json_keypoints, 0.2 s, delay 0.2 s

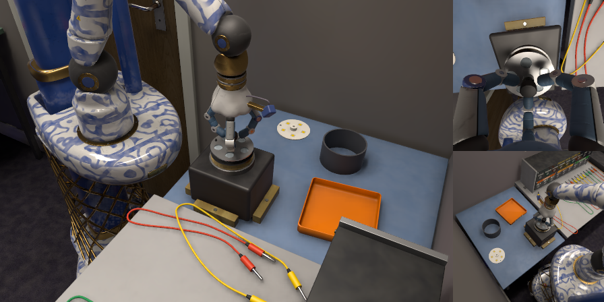R 386 154 936, 0 0 -100, -27 -96 0, 33, tips 0 -25 132, 21 12 132, -21 12 132. Base. Camera 921 -311 1516, -58 49 -65, 65 76 -1
{"arm": {"points": [386.3, 154.1, 1056.5, 393.2, 179.7, 936.5, 379.1, 128.7, 936.5], "thumb": [0.0, -24.7, 132.3], "index": [21.1, 12.0, 132.3], "middle": [-21.3, 11.9, 132.3]}, "base": [0.0, 0.0, 0.000]}

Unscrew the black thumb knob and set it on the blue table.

{"arm": {"points": [385.6, 154.8, 1056.5, 409.0, 167.6, 936.6, 363.1, 141.1, 936.5], "thumb": [0.0, -24.3, 131.4], "index": [21.1, 12.0, 132.4], "middle": [-21.2, 12.0, 132.4]}, "base": [0.0, 0.1, 0.000]}
